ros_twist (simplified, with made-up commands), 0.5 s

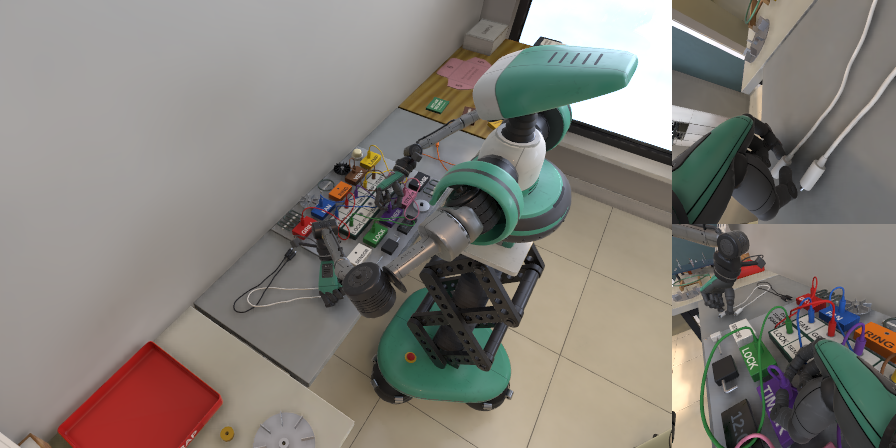R 321 5 867, -48 52 -71, 73 68 0, 1, tips 19 35 106, 18 58 109, 7 45 62, -10 44 56, -22 42 51. L 291 373 825, -32 -13 -94, 41 -91 -1, 3, tips 18 -34 106, 18 -58 107, 6 -45 63, -10 -42 56, -22 -42 51. Base. Camera -98 951 1942, 37 -55 -75, -83 -56 0

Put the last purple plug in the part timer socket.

right_twist: {linear: {x: -0.002, y: 0.003, z: -0.007}, angular: {x: -0.06, y: -0.05, z: 0.00}}
right_gripper: {position: 0.000}
right_thumb: {thumb_x: 0.000, thumb_y: 0.000, thumb_z: 0.000}
right_index: {index_x: 0.000, index_y: 0.000, index_z: 0.000}
right_middle: {middle_x: 0.000, middle_y: 0.000, middle_z: 0.000}
right_ring: {ring_x: 0.000, ring_y: 0.000, ring_z: 0.000}
right_little: {little_x: 0.000, little_y: 0.000, little_z: 0.000}
left_twist: {linear: {x: 0.000, y: 0.001, z: 0.000}, angular: {x: 0.00, y: 0.00, z: 0.00}}
left_gripper: {position: 0.000}
left_thumb: {thumb_x: 0.000, thumb_y: 0.000, thumb_z: 0.000}
left_index: {index_x: 0.000, index_y: 0.000, index_z: 0.000}
left_middle: {middle_x: 0.000, middle_y: 0.000, middle_z: 0.000}
left_ring: {ring_x: 0.000, ring_y: 0.000, ring_z: 0.000}
left_little: {little_x: 0.000, little_y: 0.000, little_z: 0.000}
cmd_vel: {linear: {x: 0.000, y: 0.000}, angular: {z: 0.000}}
